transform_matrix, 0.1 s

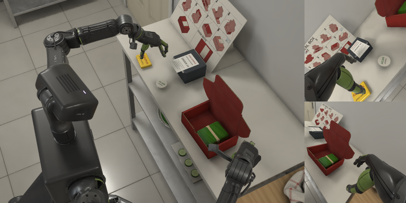R 554 -155 1043, 0 30 -95, 85 50 16, 70, tips 15 5 124, 24 89 126, 6 89 125, -10 41 66, -21 39 60. L 466 481 957, 5 3 -100, -98 18 -4, 89, tips 14 6 124, 23 -96 127, 7 -100 125, -10 -40 66, -21 -39 59. Base. Camera 89 -696 2244, 18 58 -80, 95 -32 -2
right matrix: -0.520 0.854 0.002 0.554 0.816 0.496 0.297 -0.155 0.253 0.156 -0.955 1.043; gripper: 0.070; thumb: 0.015 0.005 0.124; index: 0.024 0.089 0.126; middle: 0.006 0.089 0.125; ring: -0.010 0.041 0.066; little: -0.021 0.039 0.060
left matrix: -0.174 -0.984 0.047 0.466 -0.984 0.175 0.026 0.481 -0.034 -0.042 -0.999 0.957; gripper: 0.089; thumb: 0.014 0.006 0.124; index: 0.023 -0.096 0.127; middle: 0.007 -0.100 0.125; ring: -0.010 -0.040 0.066; little: -0.021 -0.039 0.059
base: 0.000 0.000 0.000

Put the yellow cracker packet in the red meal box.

right matrix: -0.520 0.854 0.002 0.554 0.815 0.497 0.297 -0.155 0.253 0.156 -0.955 1.043; gripper: 0.069; index: 0.024 0.090 0.126; middle: 0.006 0.090 0.125; ring: -0.010 0.041 0.067
left matrix: -0.036 -0.999 0.018 0.451 -0.999 0.036 0.020 0.528 -0.020 -0.017 -1.000 0.949; thumb: 0.015 0.006 0.124; index: 0.023 -0.100 0.125
